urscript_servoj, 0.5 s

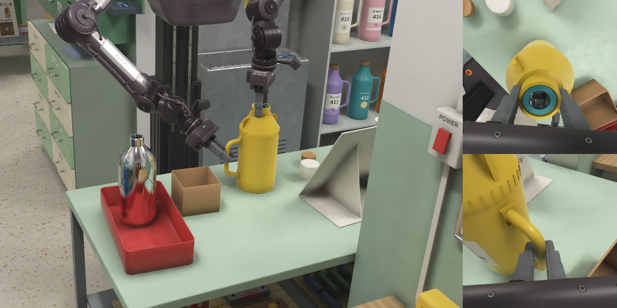R joints 60 48 -119 99 21 -14 67, 496 -79 113, 61 58 -54, 69 -73 0, 13. L joints 112 5 -130 90 -51 22 -138, 494 19 247, 1 0 -100, 74 -68 1, 50. Torso joints 860. Base. Camera 1995 -845 924, -80 42 -43, 44 90 5
servoj([1.0446, 0.8438, -2.0752, 1.7194, 0.3597, -0.2378, 1.1767]) # right
rq_move(224) # right
servoj([1.9623, 0.0805, -2.2745, 1.5651, -0.8965, 0.3835, -2.4023]) # left
rq_move(140) # left
set_torso([0.860])
set_base([0.000, 0.000, 0.0000])

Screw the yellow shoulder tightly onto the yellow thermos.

servoj([1.0486, 0.8402, -2.0726, 1.7156, 0.3476, -0.2423, 1.1804]) # right
rq_move(254) # right
servoj([1.9686, 0.0755, -2.2837, 1.5644, -0.8860, 0.3891, -2.4490]) # left
rq_move(172) # left
set_base([0.000, 0.000, -0.0002])
